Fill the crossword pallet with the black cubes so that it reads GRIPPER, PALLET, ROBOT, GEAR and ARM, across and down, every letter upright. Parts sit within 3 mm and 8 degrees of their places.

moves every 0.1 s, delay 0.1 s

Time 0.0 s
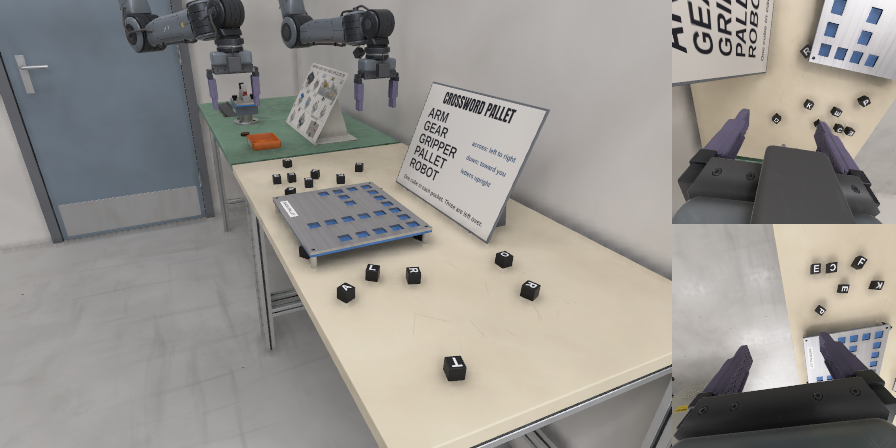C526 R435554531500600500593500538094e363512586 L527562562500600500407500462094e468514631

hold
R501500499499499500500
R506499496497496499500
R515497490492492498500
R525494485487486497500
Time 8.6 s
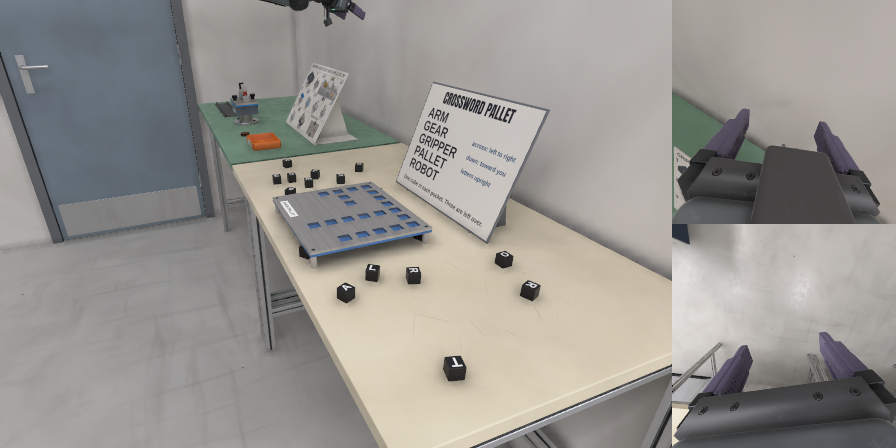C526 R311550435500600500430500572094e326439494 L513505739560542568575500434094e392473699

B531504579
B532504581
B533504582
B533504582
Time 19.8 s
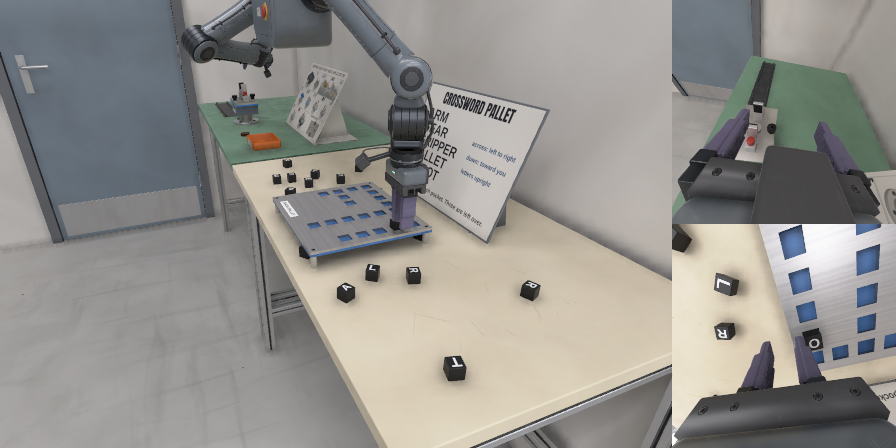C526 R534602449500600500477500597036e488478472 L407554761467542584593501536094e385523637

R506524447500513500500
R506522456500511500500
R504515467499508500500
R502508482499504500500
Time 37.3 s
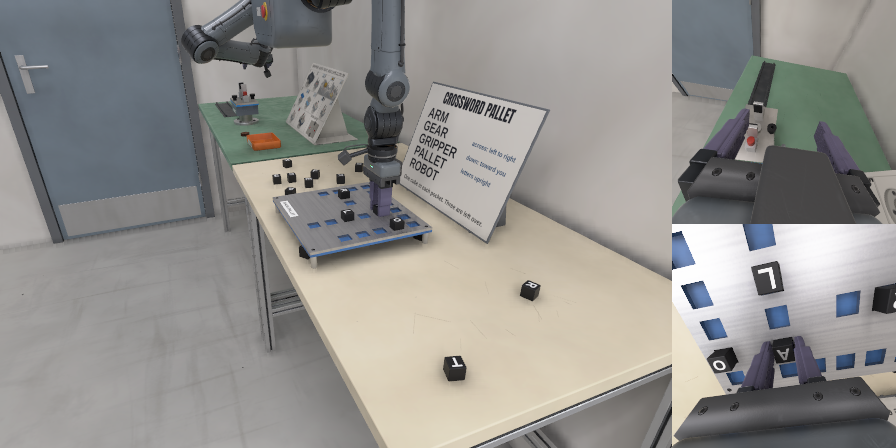C526 R525608486500600500463500593031e523461479 L407554761467542585593501536094e385523637

R509481489499492501500
R518494481499484502500
R528499470498476504500
R535499461496469505500
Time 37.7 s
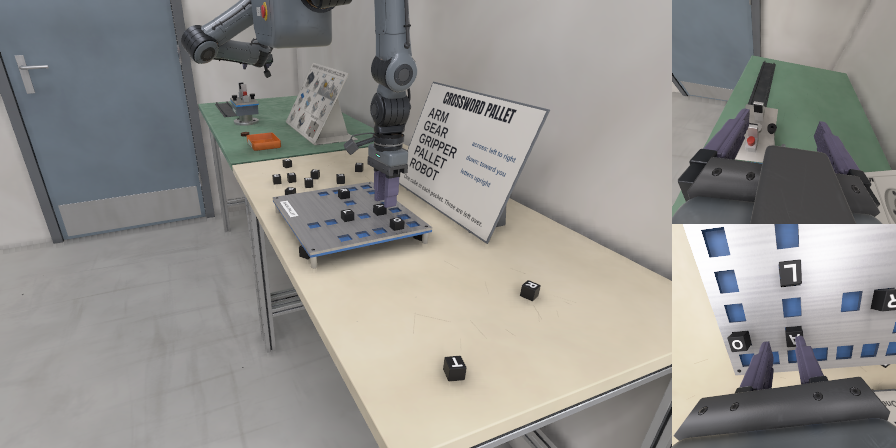C526 R532601477497600498442500582038e524456480 L407554761467542584593501536094e385523637

R540499456495465504500
R542499454495463504500
R542499453494463503500
R543499453494463502500
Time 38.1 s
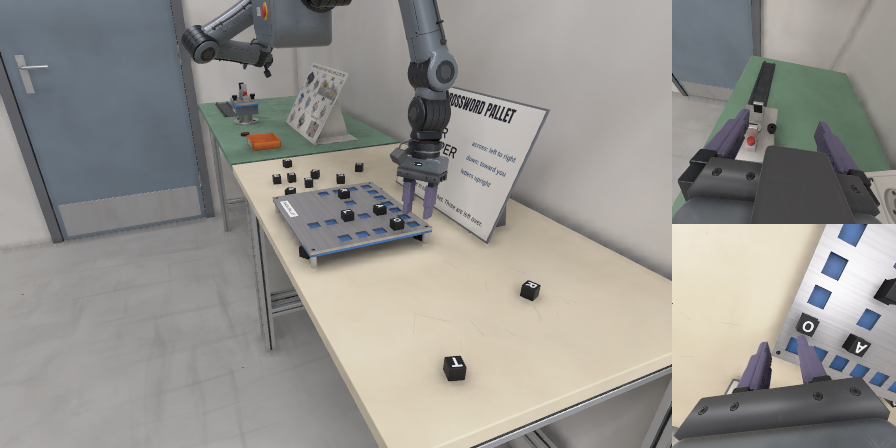C526 R548601459494599489411500545038e528462480 L407554761467542584593501536094e385523637

R543499453493463501500
R543500453493463500500
R543500453492462499500
R543501454493462498500
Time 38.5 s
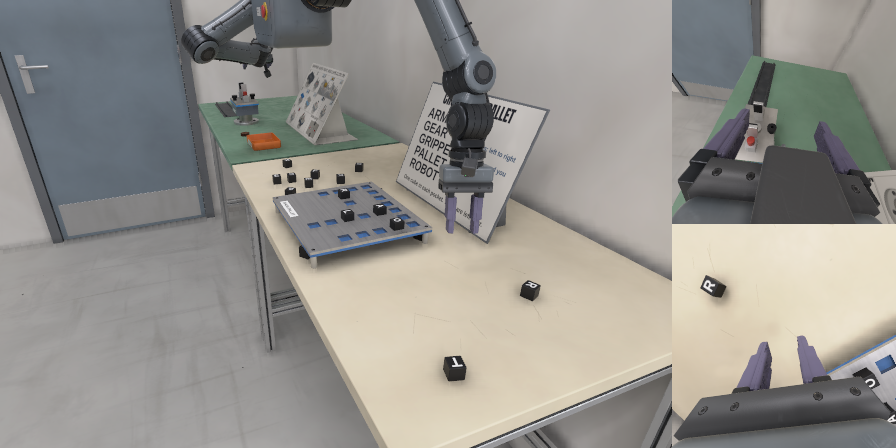C526 R569600435504597477402500482038e532471480 L407554761467542584593501536094e385523637

R541511457494465497500
R538521461494468497500
R530522468495473497500
R523517474496480497500
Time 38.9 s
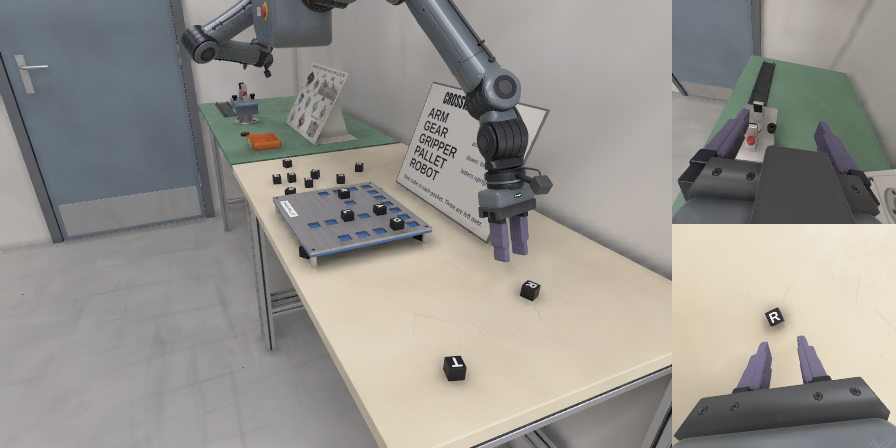C526 R584606420518595475419500441038e530493478 L407554761467542584593501536094e385523637

R515510485497488498500
hold
R502501499499499499500
hold
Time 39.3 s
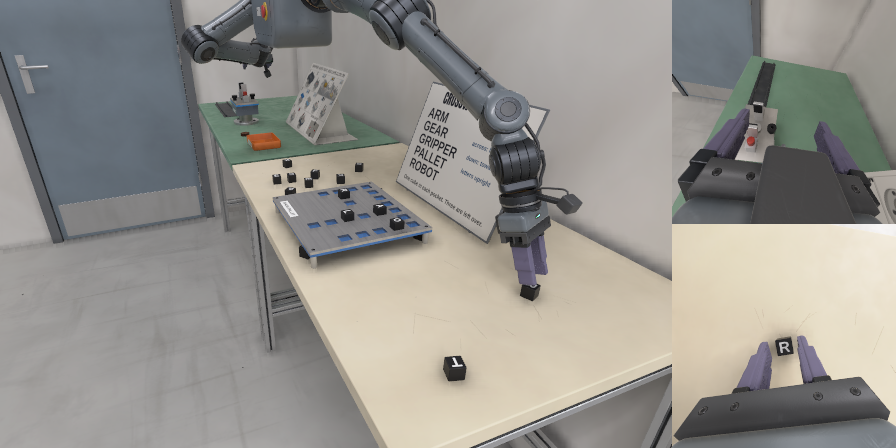C526 R589610414524594476429500430038e531502480 L407554761467542585593501536094e385523637

hold
R500508500500501500500
R500515500
R500516502500501500500
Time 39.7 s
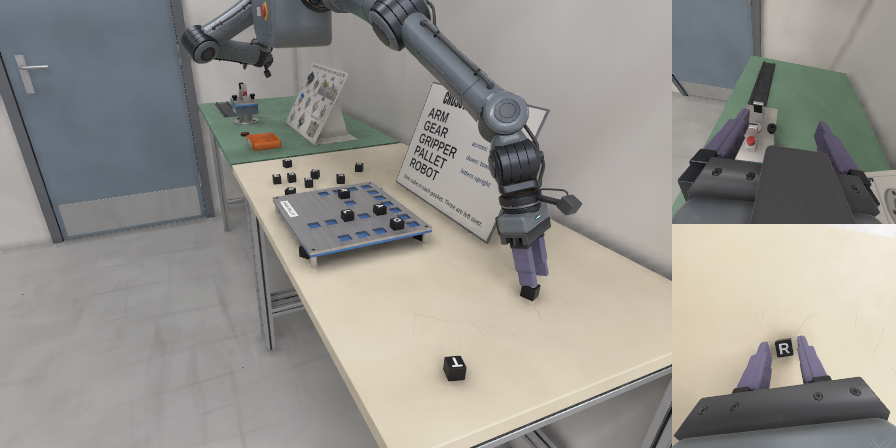C526 R589612414524594475428500430038e531507482 L407554761467542584593501536094e385523637

R500512501500501500477
hold
hold
R500500499
